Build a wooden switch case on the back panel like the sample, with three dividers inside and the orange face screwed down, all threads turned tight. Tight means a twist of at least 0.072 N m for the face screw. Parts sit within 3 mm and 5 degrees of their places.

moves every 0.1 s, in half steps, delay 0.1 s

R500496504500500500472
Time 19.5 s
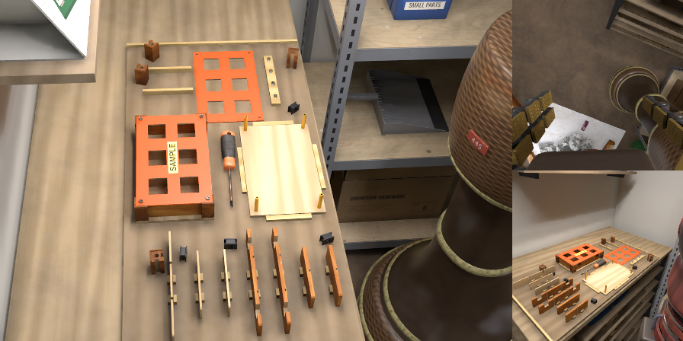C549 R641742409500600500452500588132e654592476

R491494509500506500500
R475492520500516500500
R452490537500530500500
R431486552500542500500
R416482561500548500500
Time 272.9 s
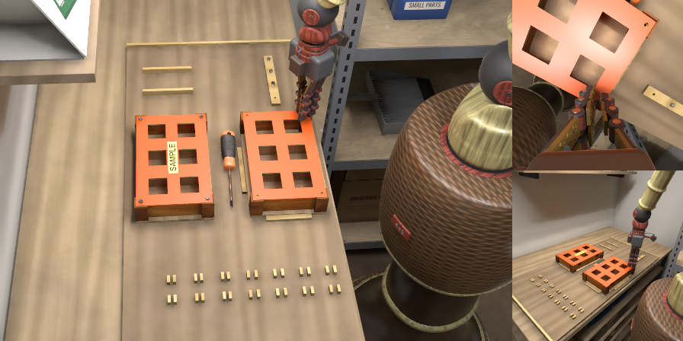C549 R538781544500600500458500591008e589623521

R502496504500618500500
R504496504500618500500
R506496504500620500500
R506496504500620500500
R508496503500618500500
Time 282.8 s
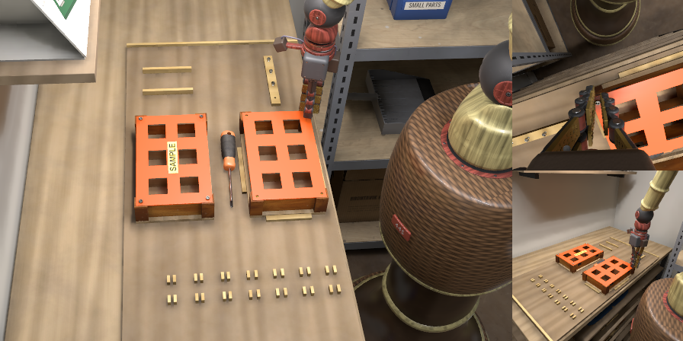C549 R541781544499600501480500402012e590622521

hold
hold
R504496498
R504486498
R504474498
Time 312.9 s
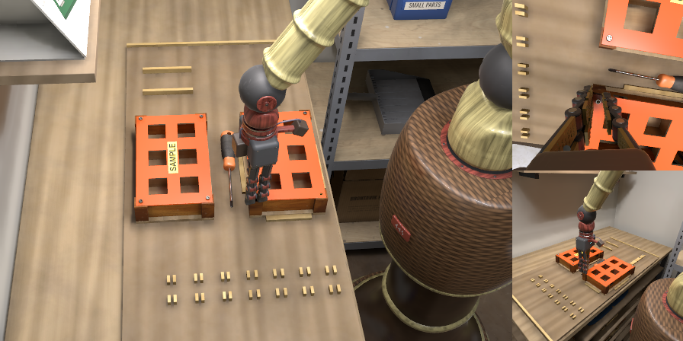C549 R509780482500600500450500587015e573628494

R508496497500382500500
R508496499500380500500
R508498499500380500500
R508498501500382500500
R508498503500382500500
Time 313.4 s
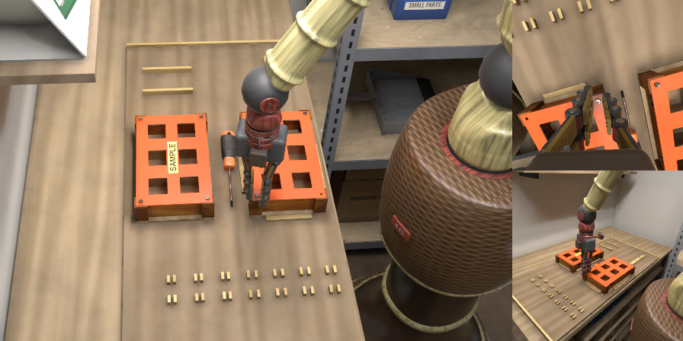C549 R511780481500600500400500493015e574628493

R508496503500382500500
R508496505500382500500
R506498504500382500500
R506498506500382500500
R504498506500390500500
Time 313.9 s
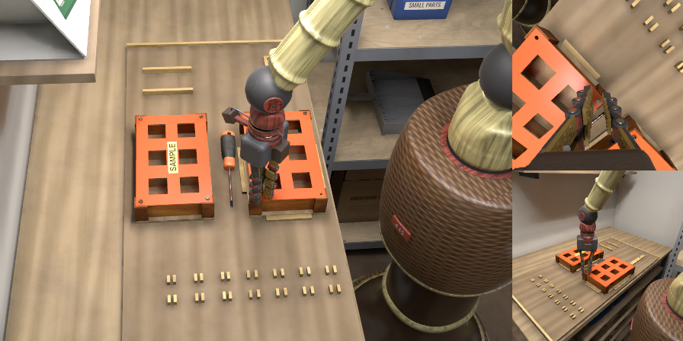C549 R512780482500600500463500407015e575627494

R502500504498432500500
R502502502498476500491
hold
hold
hold
hold
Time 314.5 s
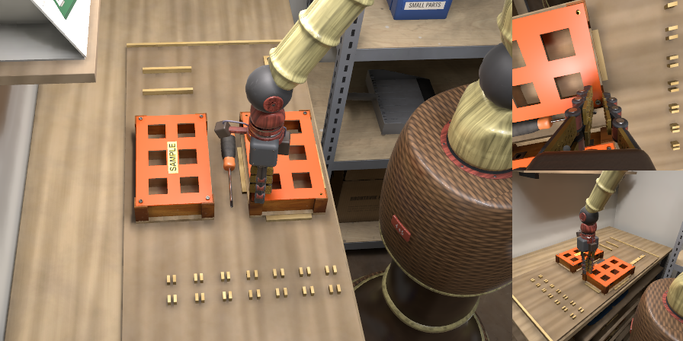C549 R512781482500600500492499400015e575628494

hold
hold
hold
R502496500500508500500
R502496498500550500500
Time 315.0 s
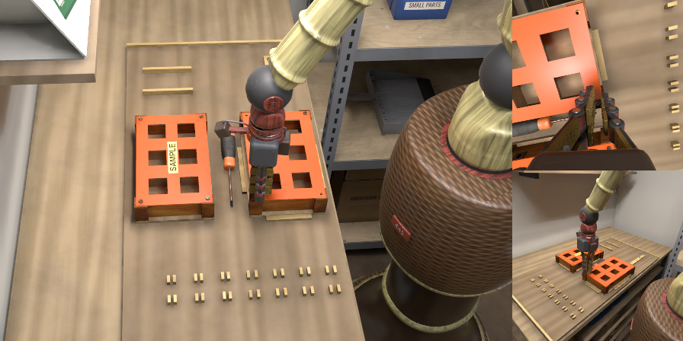C549 R512781482500600499491499400008e575628494

R500496496502594500500
R500496496502614500500
R498496496500618502500
R498496496500618502500
R496496498500618500500
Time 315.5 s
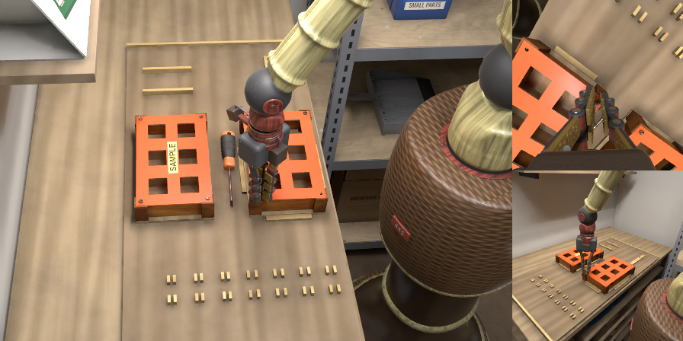C549 R512781481499600500416500446008e574628493

R496496500498618500500
R496496500500618500500
R496496502500618500500
R496496504500618502500
R496496504500618502500
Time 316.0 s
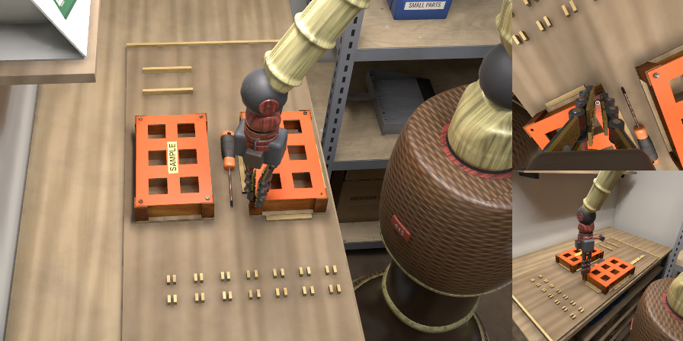C549 R510781481500600500421500561008e573628493

R498496504500618500500
R498496506500618500500
R500496506500618500500
R502496506500618500500
R504496506500618500500
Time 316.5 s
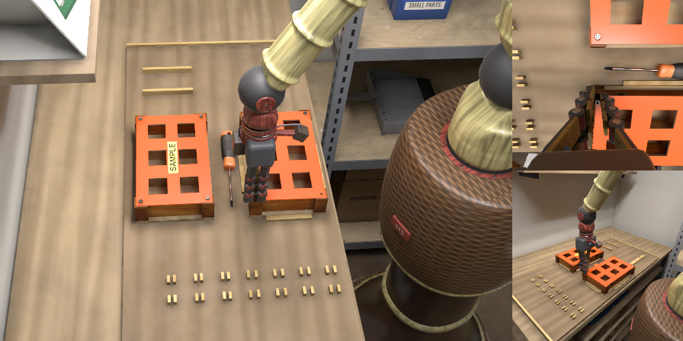C549 R509781483500600500509500600008e573629494

R504496506500618502500
R506496506500618502500
R506496504500618500500
R508496503500618500500
R508496503500618500500
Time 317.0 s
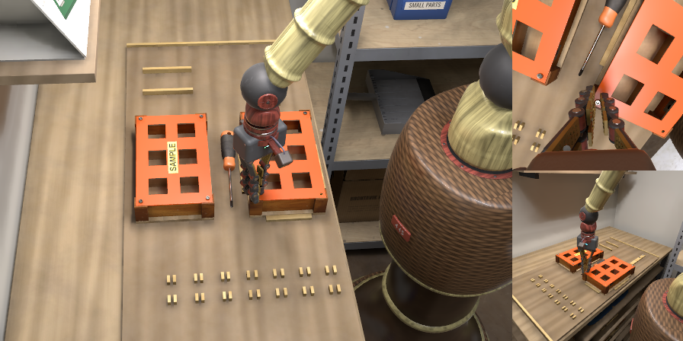C549 R510781484500600499593500536008e574628495

R508496501500618500500
R508496499500618500500
R508496499500618500500
R506496496500618500500
R506496496500610500500
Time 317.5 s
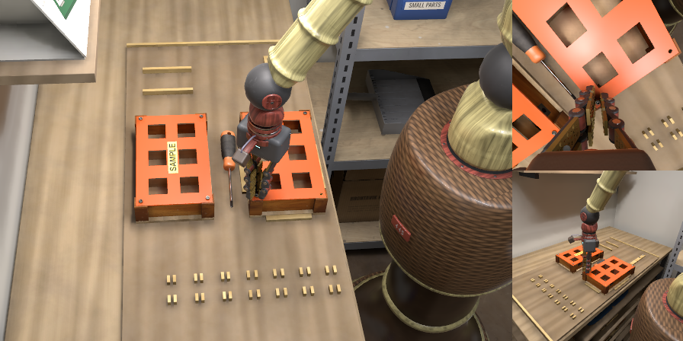C549 R512781484499600500574500432008e575628494

R504496498500568500500
R502496500500524500500
hold
hold
R502496502500500500507
hold
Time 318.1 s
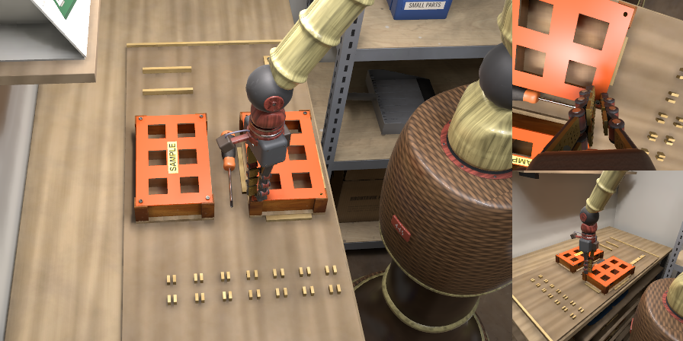C549 R512781483500600500540500408008e575628494

hold
hold
hold
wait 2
R502496500
R502494500500492500500
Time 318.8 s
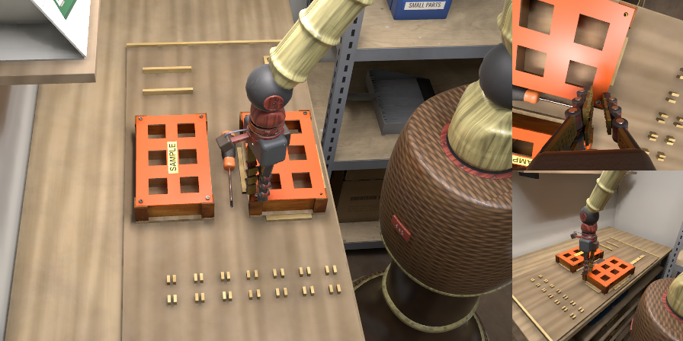C549 R512781483500600500540500408015e575628494

R500492502500450500500
R500494504500406500500
R498496506500388500500
R496498504500384500500
R496498502500382500500
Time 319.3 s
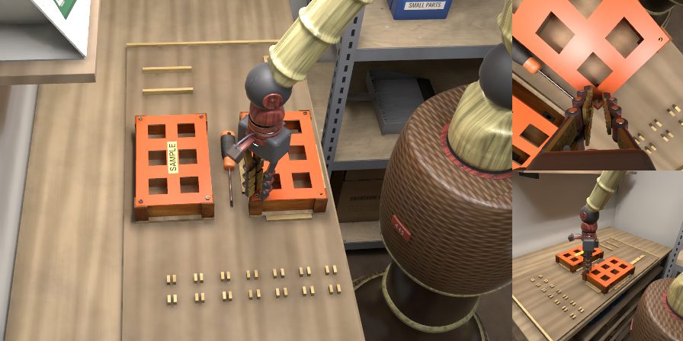C549 R512780484500600500589500455015e575628495

R496496500500382500500
R496496500500382500500
R496496498500382500500
R498498496500382500500
R498498496500382500500
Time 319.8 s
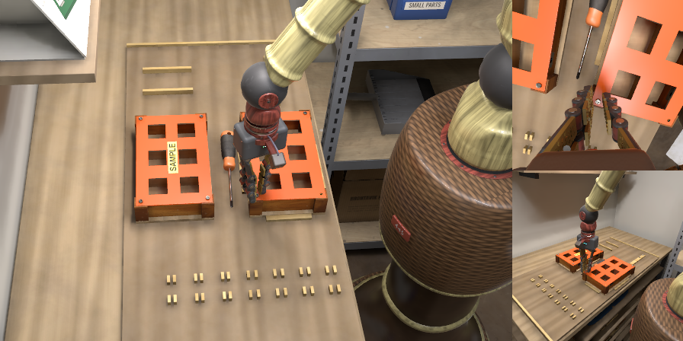C549 R510780484500600500573500569015e574628494

R498496496500382500500
R500496494500382500500
R502498494500382500500
R502498494500382500500
R504496494500382500500
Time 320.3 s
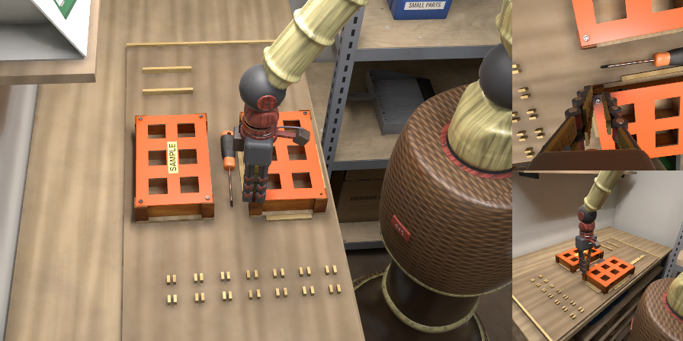C549 R509780482500600500481500598015e573628494

R506496496500382500500
R508496497500382500500
R508498497500382500500
R508498499500382500500
R508498501500382500500
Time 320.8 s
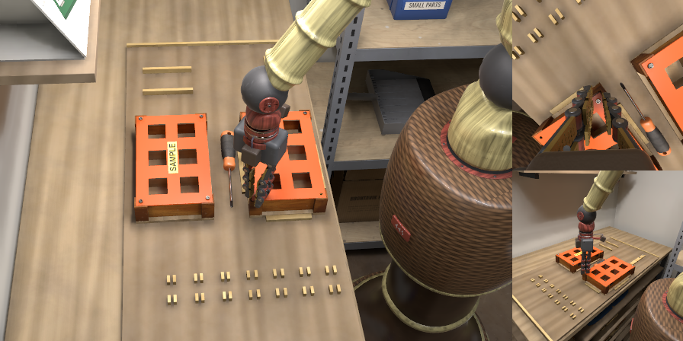C549 R511780481500600500404500526015e574628493

R508496503500382500500
R508496503500382500500
R508496505500382500500
R506498506500382500500
R506498506500382500500
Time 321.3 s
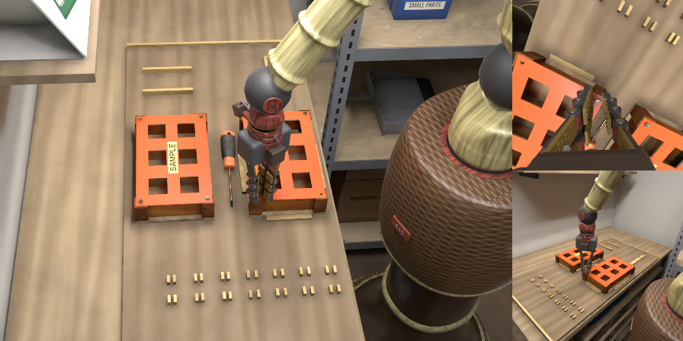C549 R512780482500600500434500425015e575627494

R504500506500390500500
R502500504500432502500
R502500502500476500491
R502498500500496500500
R502498500
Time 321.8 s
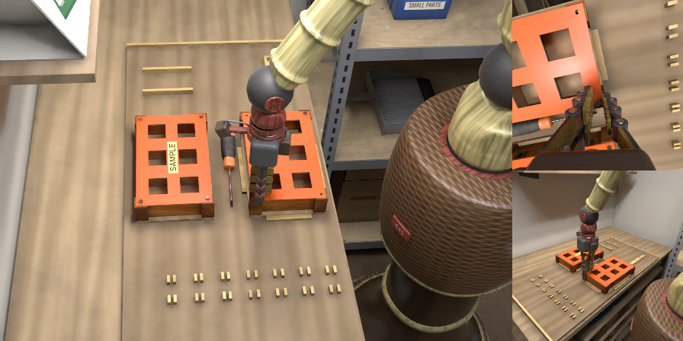C549 R512781482500600500492500400015e575628494

hold
hold
hold
R502498500500508500500
R502496498500550500500
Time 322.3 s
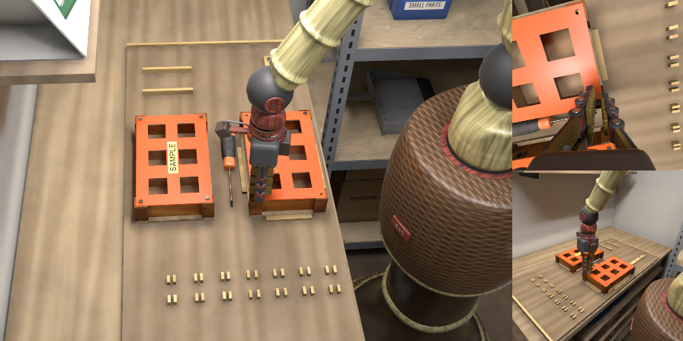C549 R513781482499600500491500400008e575628494

R500496496500594500500
R498496496500614500500
R498496496500618500500
R498496496500618502500
R496496498500618502500
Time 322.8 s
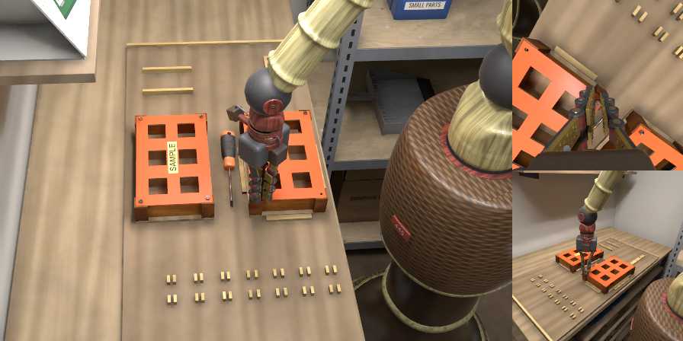C549 R512781481500600500416500446008e574628493

R496496500498618500500
R496496500498618500500
R496496502500618500500
R496496504500618500500
R498496504500618500500
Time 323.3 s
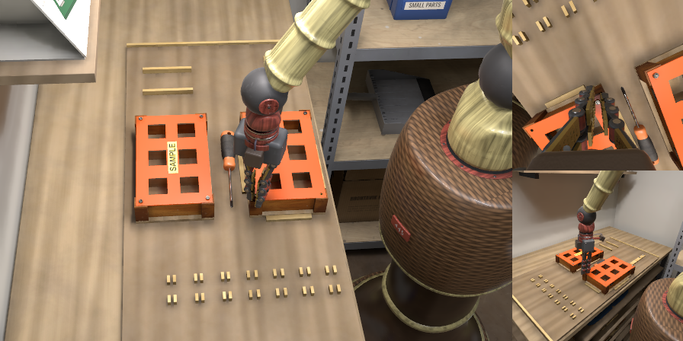C549 R510781481500600500414500552008e573629493

R498496504500618500500
R500496506500618500500
R500496506502618500500
R502496506502618500500
R502496506500618502500
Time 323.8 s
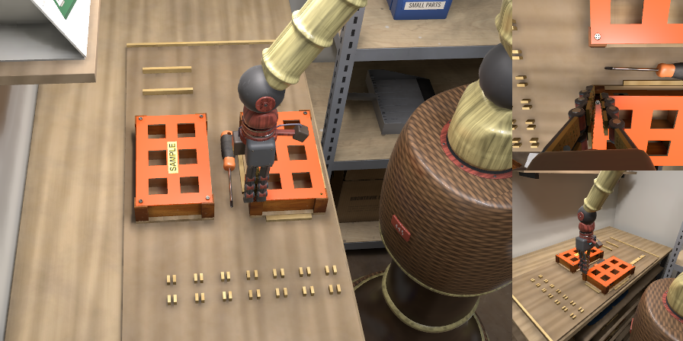C549 R509781483500600500509500600008e573629494

R504496506500618502500
R506496506500618500500
R506496504500618500500
R508496505500618500500
R508496503500618500500
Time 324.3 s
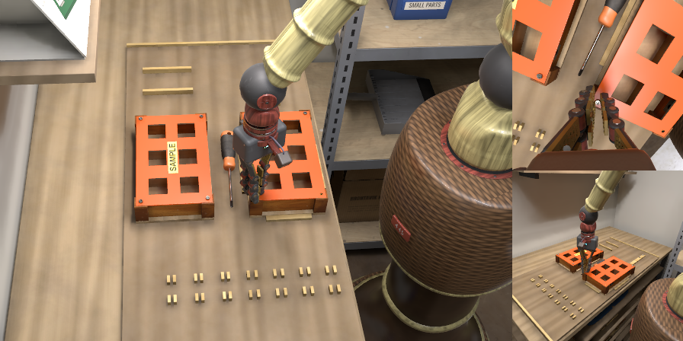C549 R510781484500600500593500536008e574628495

R508496501500618500500
R508496499502618500500
R508496499502618500500
R506496496500618500500
R506496496498610500500
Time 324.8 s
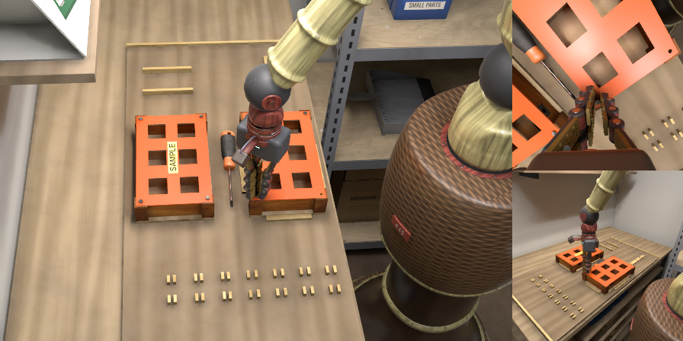C549 R512781484500600500574500432008e574628494

R504496498500568500500
R502496500500524500500
hold
hold
R502496502500500500511
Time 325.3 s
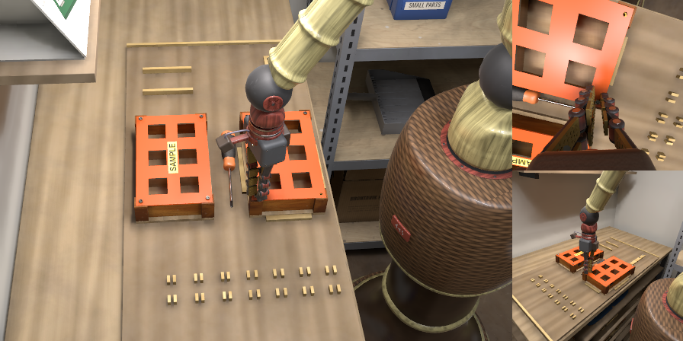C549 R512781483500600500539500408008e575628494

hold
hold
hold
hold
hold
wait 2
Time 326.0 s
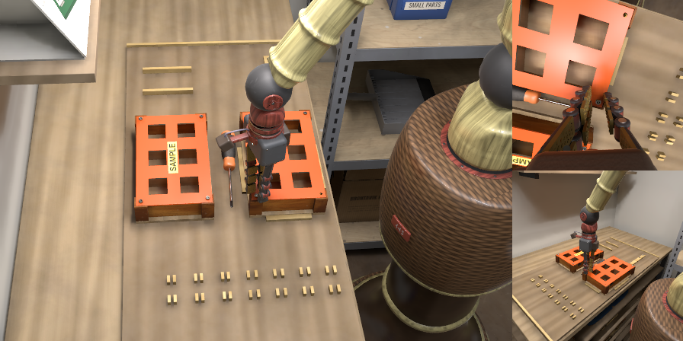C549 R512781483500600500540500408019e575628494

R502490500
R502478500
R502476500
R504486500
hold
hold
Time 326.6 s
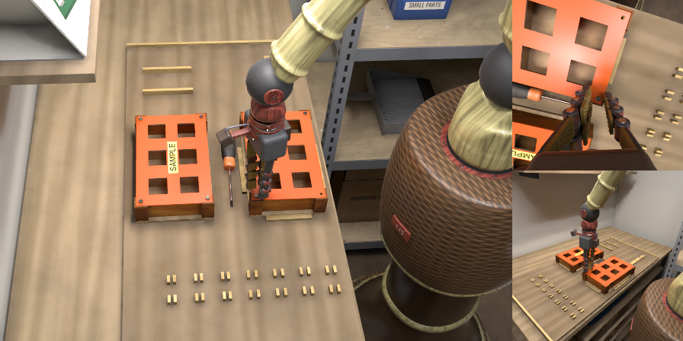C549 R513778483500600500540500408020e577626495

R502494524500488500500
R505490550500476502500
R507486581500464502500
R510484601500454500500
R509484613500448498500
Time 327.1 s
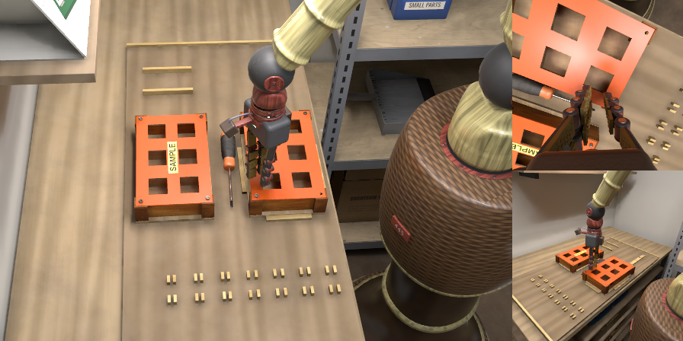C549 R514776499499600499562500421019e580624502

R509484617502446500500
R509486617502444500500
R509488617502444500500
R508492619502444500500
R508496619502444500500
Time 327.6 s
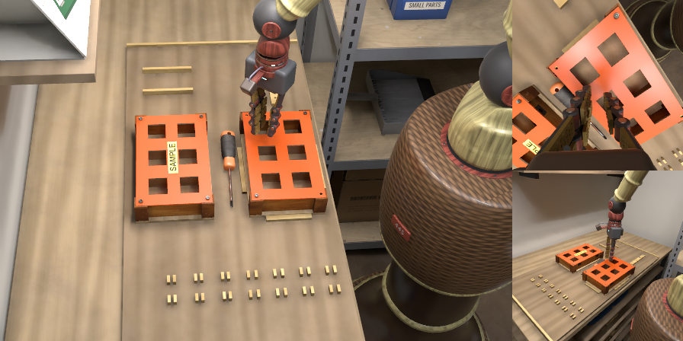C549 R516773528499600498591500458019e582624515

R511498617504444500500
R511504617504444500500
R509510617502444500500
R509516617502444500500
R509522615504446500500
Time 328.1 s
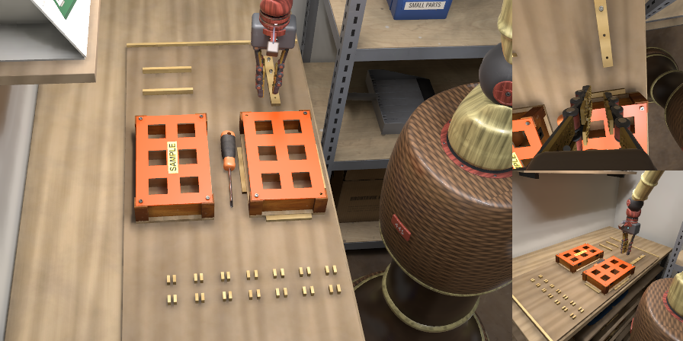C549 R518775560500600498600501509019e579628531

R509528613504446500500
R509528607502448500500
R508528597502454500500
R506528570504466500500
R505526540504480500500
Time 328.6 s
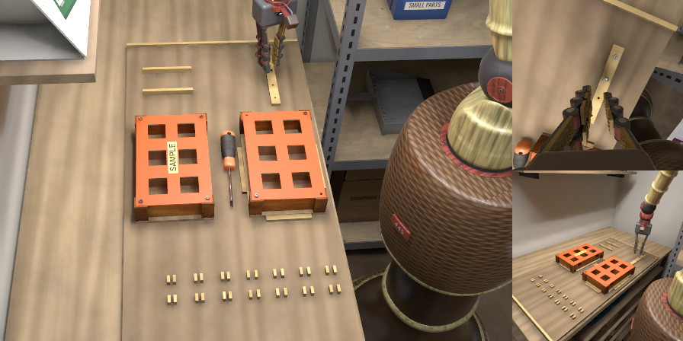C549 R520783589500600499585501553019e575637547

R503514516502492502500
hold
R502496500502500500500
hold
hold
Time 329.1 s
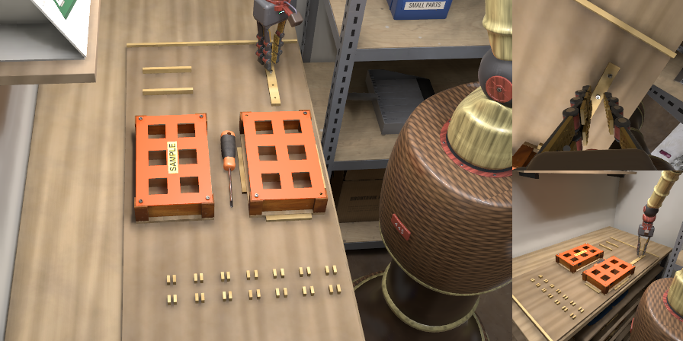C549 R520786593500600500581500558020e575638548

R500510498
R500522498500500502500
R502526498
R502518500
R504508498
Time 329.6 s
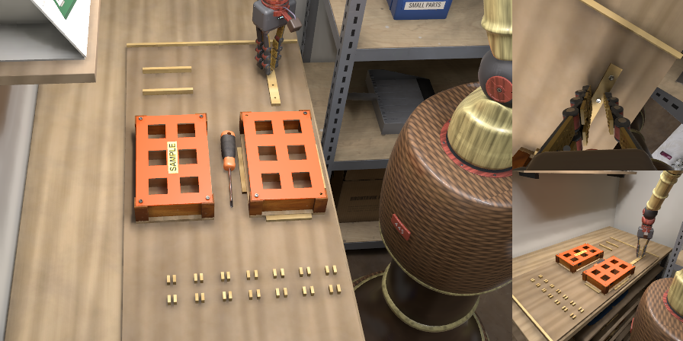C549 R520791593499600500581501558019e573641550

hold
hold
R502496498502500500487
hold
R502498500500500500500
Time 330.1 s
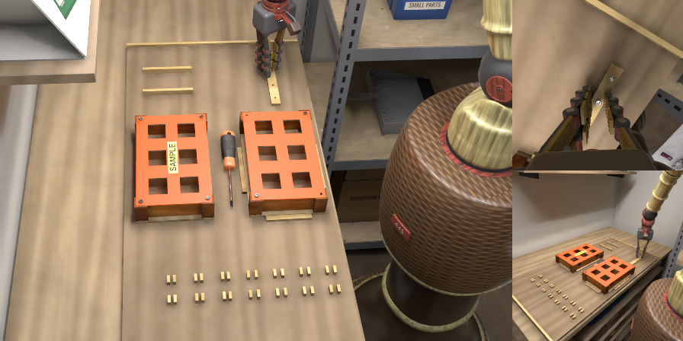C549 R520792592499600500581500558019e572641550

hold
hold
hold
hold
R502496498
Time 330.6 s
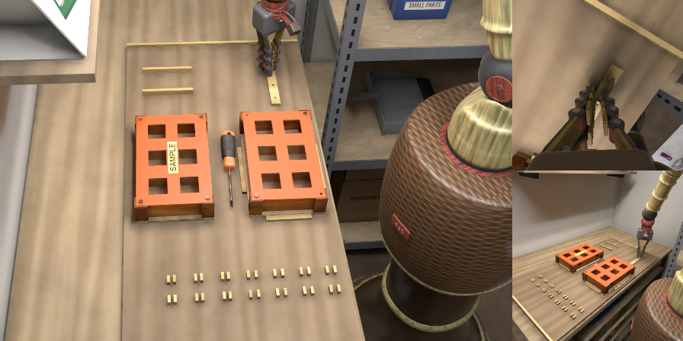C549 R520792593499600500581500558008e572642550

hold
hold
R502474496
R501450492500494500500
R499442480500466500500
R496450468500434500500
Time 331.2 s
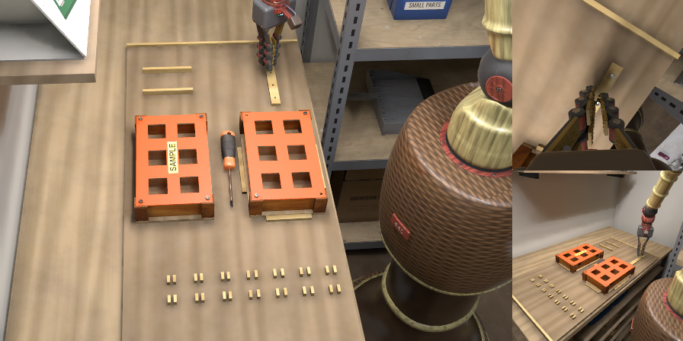C549 R519783589499600500570500572008e575637546

R493456455500412500500
R489460449498400500500
R489464447498396500500
R489468447498396500500
R491474447500396500500
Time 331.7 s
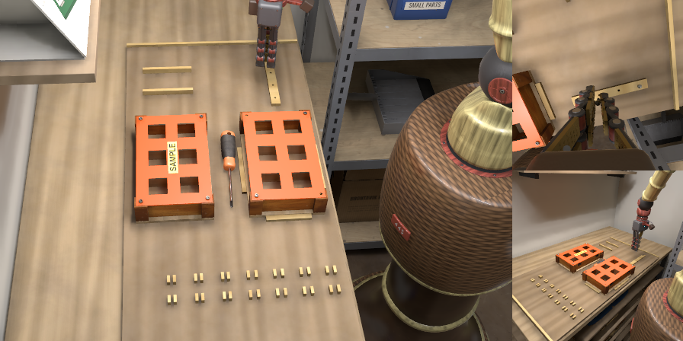C549 R516774577499600500493500600008e578630537

R491480445500396500500
R489486445500396500500
R489492447500396500500
R491496447498396500500
R491496447498396500500
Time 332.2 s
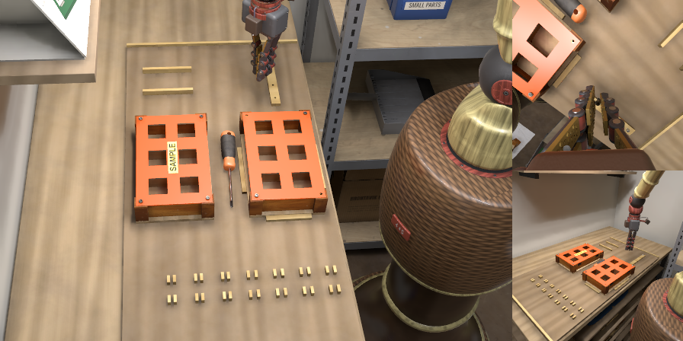C549 R512772562500600500413500549008e578627529

R489494447500396500500
R489492445500396500500
R491492445498396500500
R491492447498398500500
R491492451498402502500
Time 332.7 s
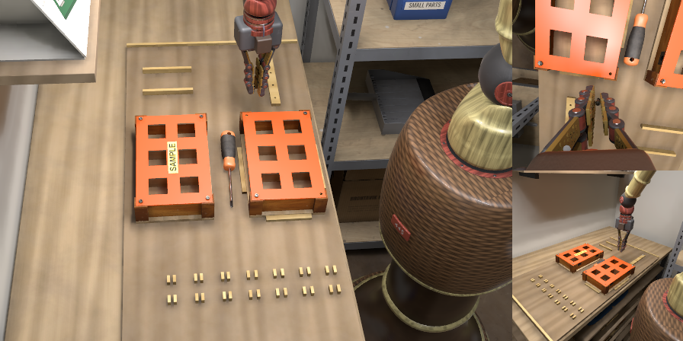C549 R509771546500600501416501446008e577626522

R491494455500410502500
R496502468500436500500
R499508480498464500500
R501506492498484500500
R502500498
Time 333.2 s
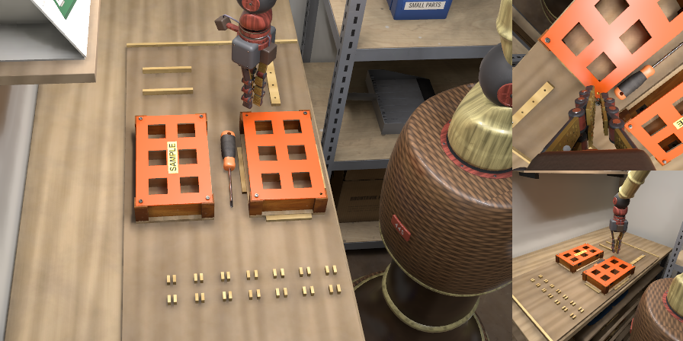C549 R507772540500600500445500416008e576626519

hold
hold
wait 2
R502496498
hold
hold
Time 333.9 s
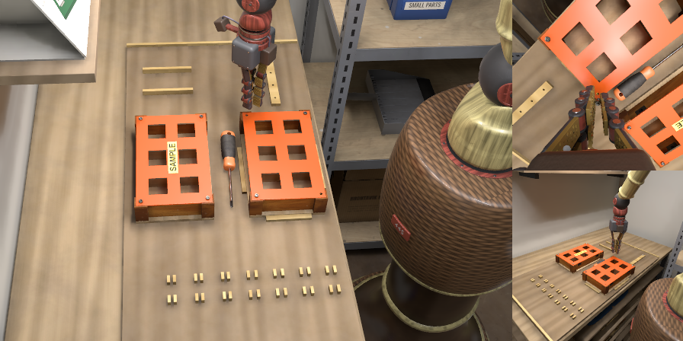C549 R507772540500600500445500416008e576626519

hold
R504510500500500502500
R502522500
R502524500
R502516500
R504510498
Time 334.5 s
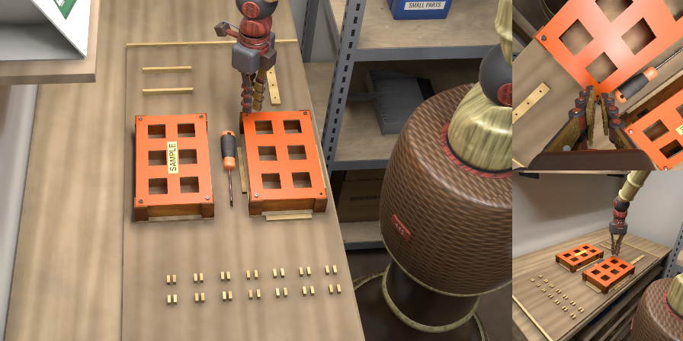C549 R507777540500600500445500416008e574629520

R504506498
R502504498
R502502500
R502502500
R502504498
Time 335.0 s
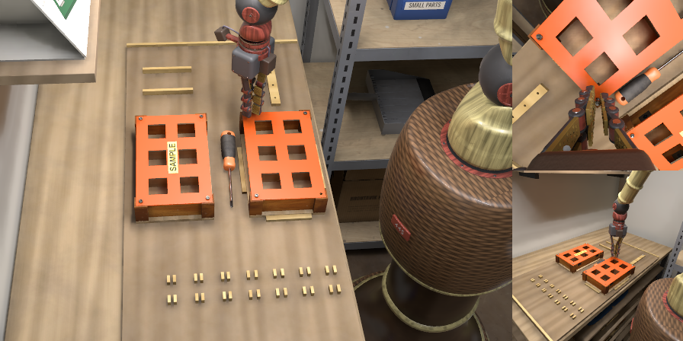C549 R507779540499600500445500416008e573629520

hold
hold
hold
R506498498
R506496498
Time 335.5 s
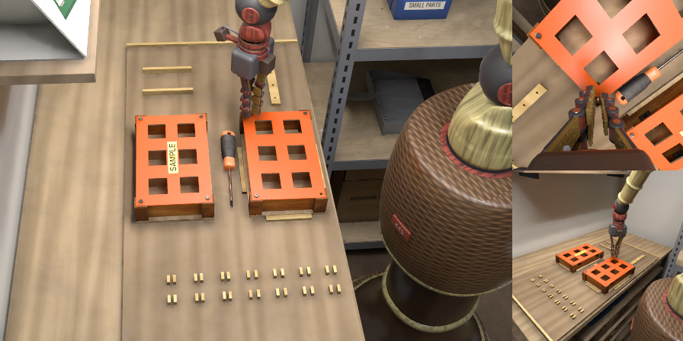C549 R507779540499600500445500416008e573630520

R506496498
R506498498
hold
R506498498
hold
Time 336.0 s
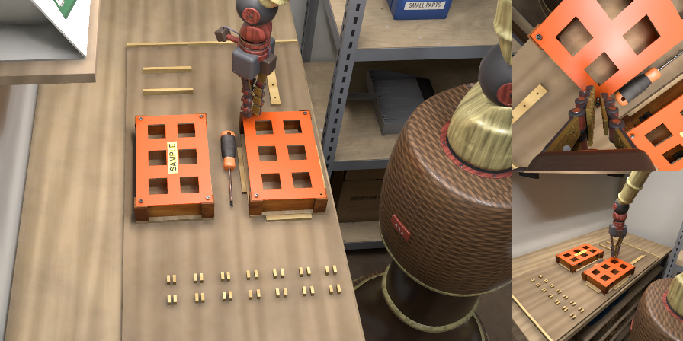C549 R507779540499600500445500416008e573629520

R504498500
R502498502
hold
R500498500
R498498500
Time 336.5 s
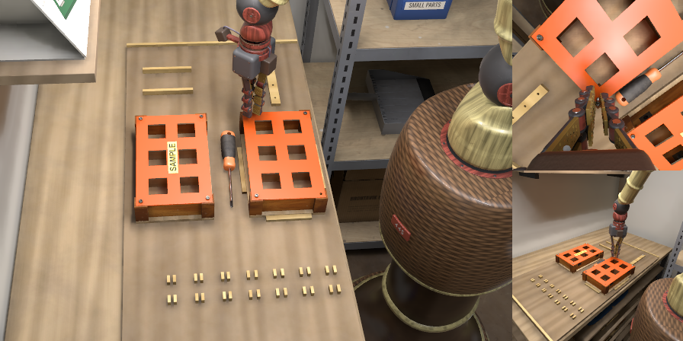C549 R507779540499600500445500416008e573629520

R498498498
R500498496
R504498496
hold
R506498498
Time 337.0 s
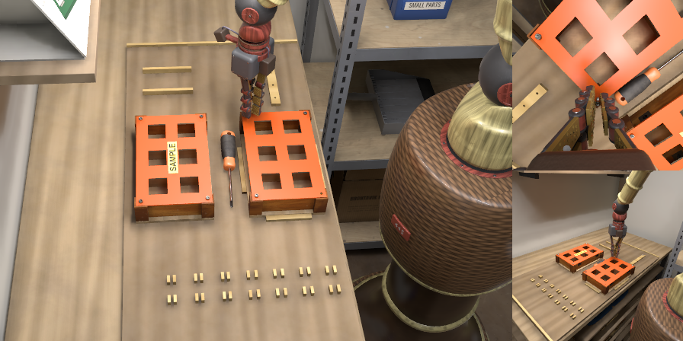C549 R507779540499600500445500416008e573629520

hold
R504500500
hold
hold
R502486500500498500500
R502470502
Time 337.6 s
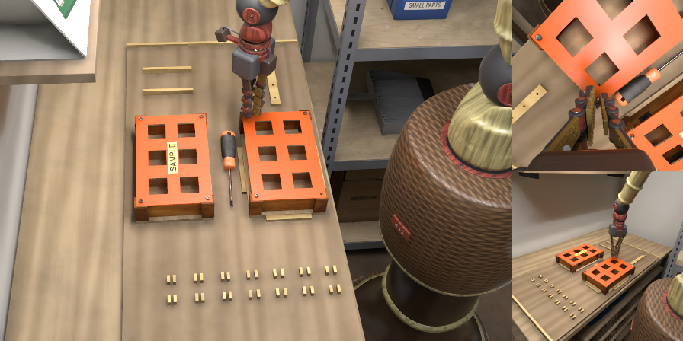C549 R507779540499600500445500416008e573629520

R502462502
R504466500500498500500
R502478498
hold
hold
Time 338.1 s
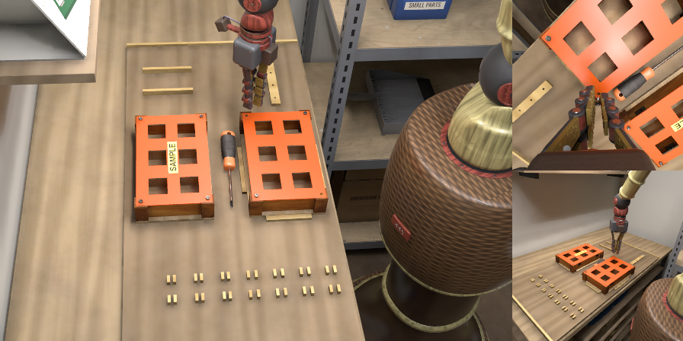C549 R507772540499600500447500415008e577626519

hold
R502510502
R500522502500502500500
R498522502
R498514500
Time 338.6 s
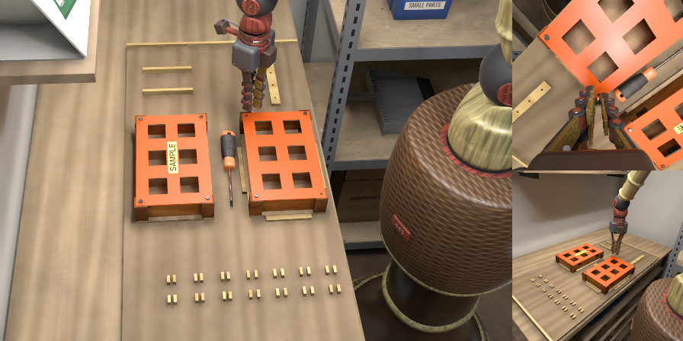C549 R507776541500600500446500416008e574629520

R504510498
R506508498
R504504500
R502502500
R502500500
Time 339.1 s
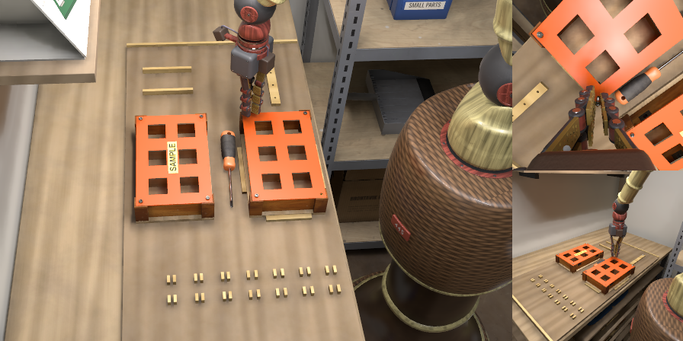C549 R506779541500600500446500416008e572630521

R502502498
hold
hold
hold
R504498498
